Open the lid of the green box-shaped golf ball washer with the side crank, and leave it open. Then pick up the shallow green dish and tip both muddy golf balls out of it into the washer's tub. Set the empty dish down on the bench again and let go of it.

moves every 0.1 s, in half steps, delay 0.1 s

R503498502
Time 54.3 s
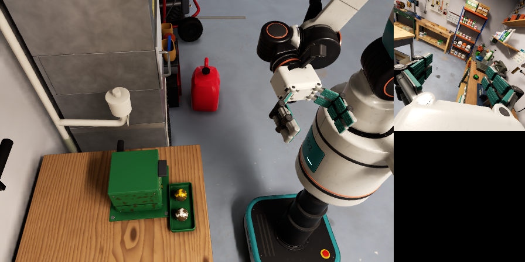C552 R561620341526516405405486471120e611523399

R503500502
R503508502e497510500
R502518501e500520500
R502526501e503530500
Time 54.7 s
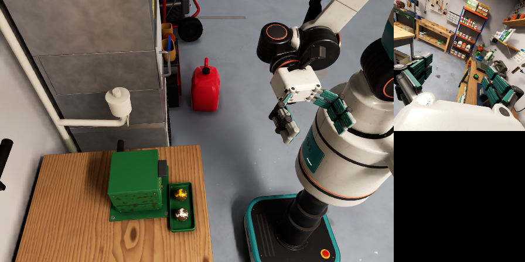C552 R561622341526516405405486471120e611523399

R503532502e502536501
R503542502e493542500
R503550502e482544501
R502544501e487542500
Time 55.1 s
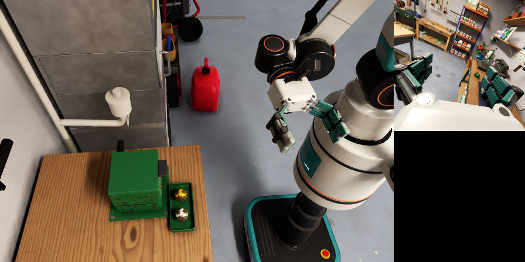C552 R561631341526516405405486471120e610531399

R500536503e500540500
R505540504e500540500
R503538502e497540500
R502536501e500540500
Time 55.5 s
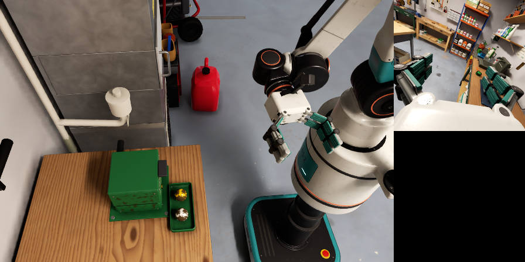C552 R561641341526516405405486471120e608542399

R503536502e504540501
R503538502e498540499
R502538501e498540499
R502536501e503540500
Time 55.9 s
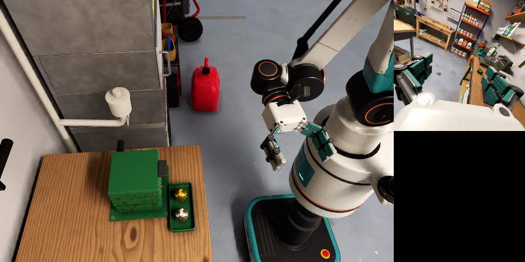C552 R561649341526516405405486471120e608549399

R503538502e503540500
R503536502e500540500
R502536501e500540500
R502540501e497540500
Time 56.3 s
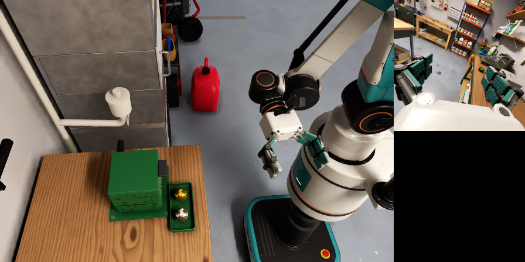C552 R561658341526516405405486471120e608558399

R502536501e497540500
R502538501e503542500
R503540502e500542500
R503538502e500540500
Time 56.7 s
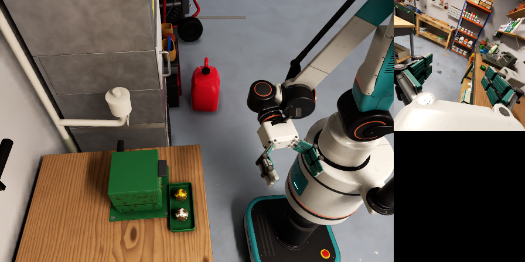C552 R561667341526516405405486471120e608567399

R503536502e500540500
R503538502e500542500
R502538501e500542500
R502534501e506540499
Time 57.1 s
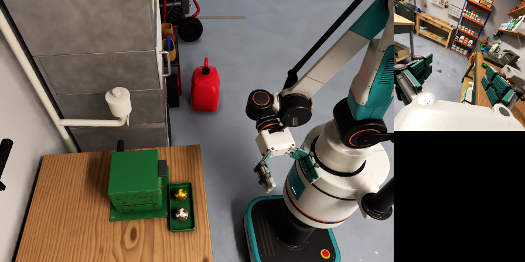C552 R561676341526516405405486471120e609576399

R502526501e518538499
R502516501e513526500
R503506502
hold
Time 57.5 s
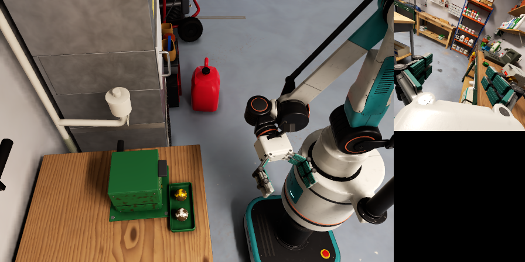C552 R561681341527516405405486471120e612584399

hold
hold
hold
R484508511503508500460
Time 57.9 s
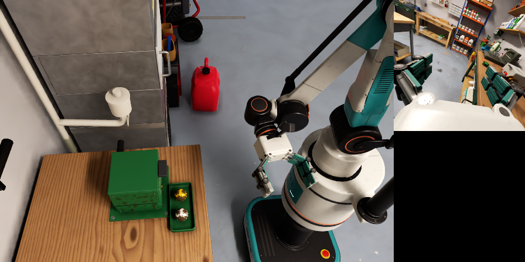C552 R561681341526516405405486471120e611584399

R463518523507518500460
R446524532510526500460
R438530536511530498460
R434534538514532498460
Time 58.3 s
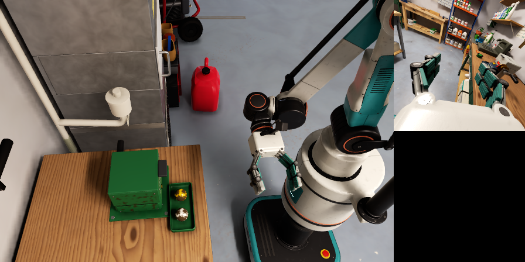C552 R550687347510522403401488488074e607584400

R431532539515534496460
R433532540514534495460
R433534540514534495461
R431534539514534495500
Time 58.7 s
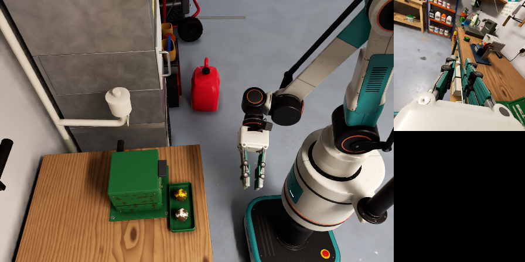C552 R534694356487532406401492511012e604585402

R433532540514534495500
R433532540512534494500
R433532540512534491500
R434532538512534491500
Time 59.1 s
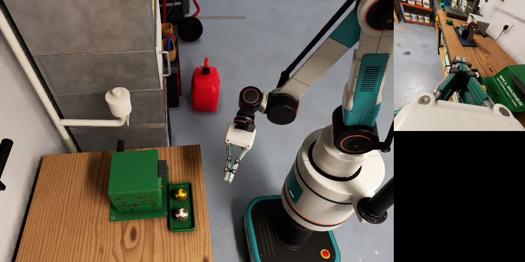C552 R521701363469540414405495532000e600586404

R434532538512534491500
R434532538512534491500
R434530538512534491500
R436530539509536492500
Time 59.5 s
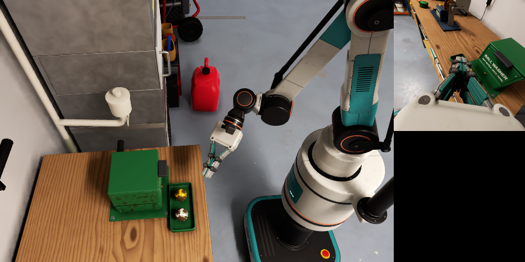C552 R504710373450550429418498557000e594588405

R439530539507534490500
R449524532506528492500
R463516523505520494500
R482506511
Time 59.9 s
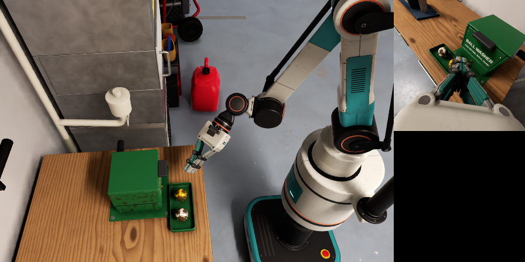C552 R493715379441556442430500571000e589589405

R495500504503504500500
hold
hold
R503496500
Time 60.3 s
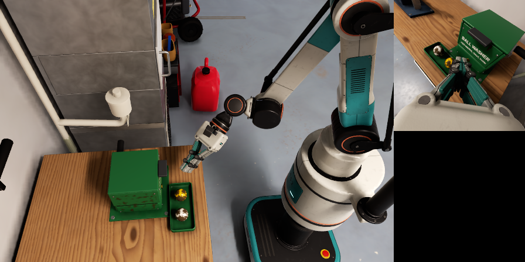C552 R492716380440557444432500573000e588589405

hold
R494498495
R475498486
R459496482
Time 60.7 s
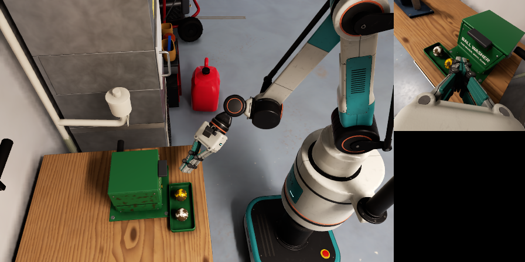C552 R491716379440557444432500573000e588589404

R449496485
R454488491
R468472496
R483454500
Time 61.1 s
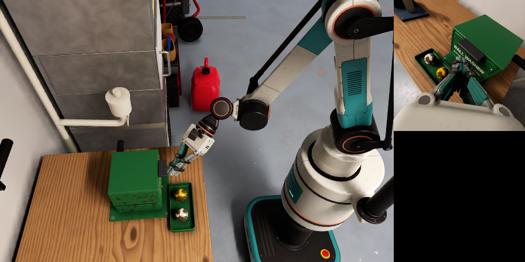C552 R479713376440558444432500573000e585590403

R493440500
R490426500
R486412499
R474406498
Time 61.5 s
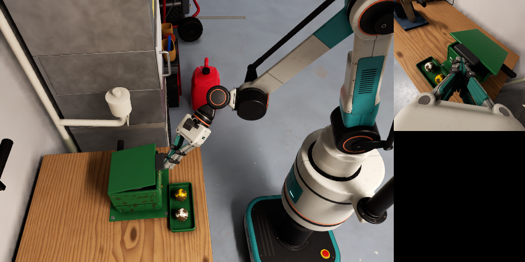C552 R477700376440558445432500573000e595587401

R462408497
R446414495
R436422495
R425432494
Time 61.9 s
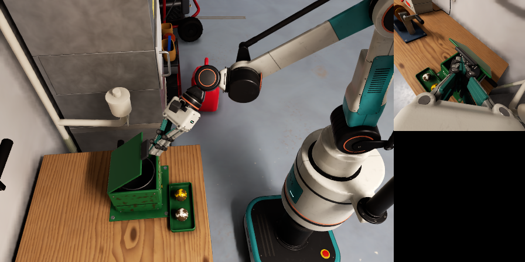C552 R467681375440558445432500573000e606585400

R418442493
R413454493
R410468493
R413480493
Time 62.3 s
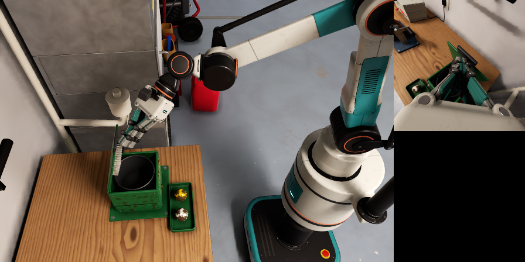C552 R446669373440558444432500573000e594587400

R422490494
R439496495
R460498497
R478498499
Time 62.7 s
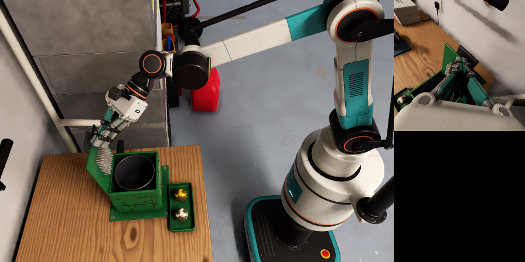C552 R431669372440558444432500573000e582591401

R492498501
hold
hold
hold
hold
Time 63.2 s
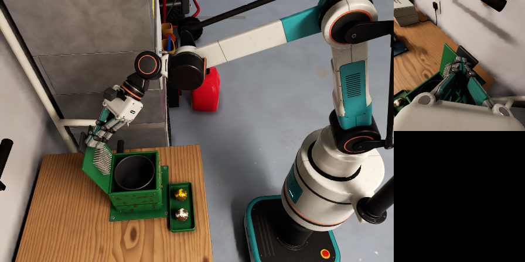C552 R430669372440557444432500573000e581592401

hold
R504494501
R506494502
hold
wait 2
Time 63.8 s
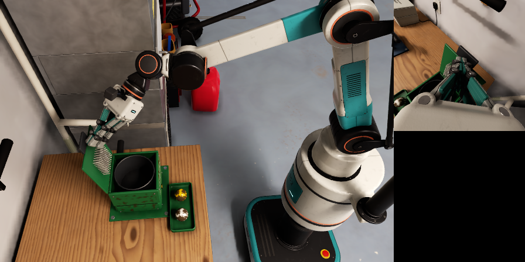C552 R431669372440557444432500573000e582592401

R522496517500496500500
R551494533500492500500
R577496540500484500500
R594502535500478500500
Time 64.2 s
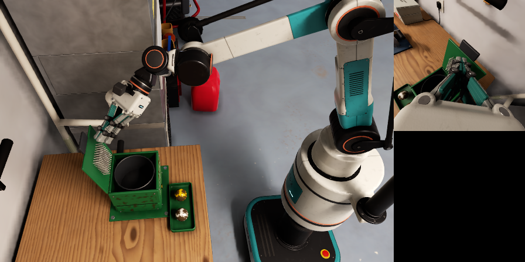C552 R438668376442557442429500570000e585590402

R602510524500472500500
R606518512498468499524
R602528504498464499500
R596538502500462500500
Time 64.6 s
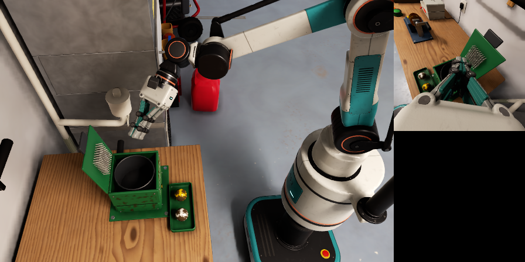C552 R460672381456557431416500554003e594587404

R587548500501462498500
R580556500501462498500
R571568498501462498500
R564576498501462498500
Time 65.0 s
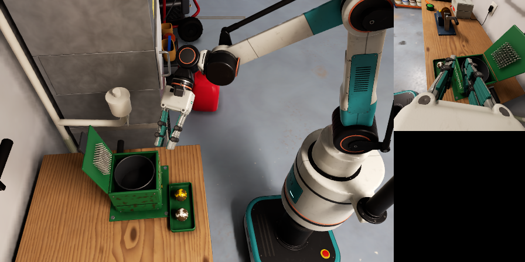C552 R478683381476557421404499529024e593588405

R558584499501462498500
R556590499501464498500
R550594500501468498500
R542592501501472498500
